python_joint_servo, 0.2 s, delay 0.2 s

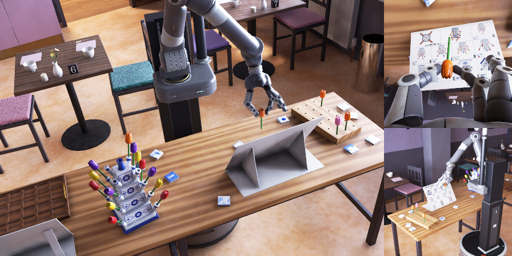R joints -3 20 59 132 -72 46 5, 369 329 283, 35 4 -93, 0 100 4, 22, tips 0 -26 176, 30 95 176, 0 19 178, -30 95 176. Torso joints 816. Base. Camera 1730 -144 1296, -79 9 -60, 19 98 -10
arm.servo_j([-0.052, 0.357, 1.029, 2.303, -1.259, 0.810, 0.095])
arm.gripper.move(0.022)
arm.move_thumb(0.000, -0.026, 0.176)
arm.move_index(0.030, 0.095, 0.176)
arm.move_middle(0.000, 0.019, 0.178)
arm.move_ring(-0.030, 0.095, 0.176)
torso.move(0.816)
base.move(0.000, 0.000, 0.000)

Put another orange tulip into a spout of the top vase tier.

arm.servo_j([0.259, 0.170, 1.029, 2.357, -0.866, 0.651, -0.328])
arm.gripper.move(0.008)
arm.move_thumb(0.000, -0.017, 0.173)
arm.move_middle(0.000, 0.006, 0.173)
arm.move_ring(-0.030, 0.096, 0.176)
